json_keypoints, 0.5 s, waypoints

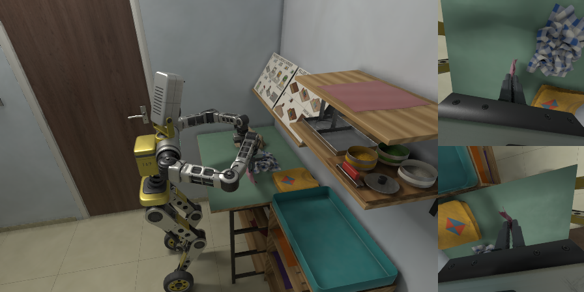R 484 -127 957, 0 0 -100, -100 0 0, 7. L 488 81 957, 0 0 -100, 100 -1 0, 2. Base. Camera 158 -1208 1826, 12 84 -53, 98 -17 -5
{"right": {"points": [484.6, -126.7, 1077.4, 497.7, -127.1, 957.4, 470.4, -127.1, 957.5]}, "left": {"points": [488.3, 80.6, 1077.3, 499.5, 80.5, 957.3, 477.1, 80.7, 957.3]}, "base": [0.0, 0.0, 0.000]}

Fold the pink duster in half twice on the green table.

{"right": {"points": [476.4, -128.5, 1077.4, 489.5, -128.9, 957.3, 462.0, -128.9, 957.5]}, "left": {"points": [480.8, 81.9, 1077.3, 490.8, 81.9, 957.3, 470.7, 82.1, 957.3]}, "base": [-0.1, -0.1, 0.000]}
